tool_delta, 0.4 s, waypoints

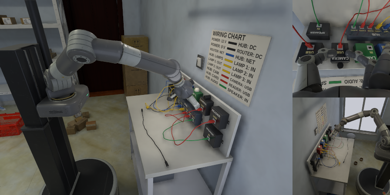R 269 451 809, 56 80 20, -25 -6 97, 23, tips 0 -24 158, 30 125 157, 0 22 160, -30 124 158. Camera 671, 0 45 89, 100 1 0

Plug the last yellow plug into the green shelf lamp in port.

R500503491498509499501t500500500i500500500m500500500r500501499
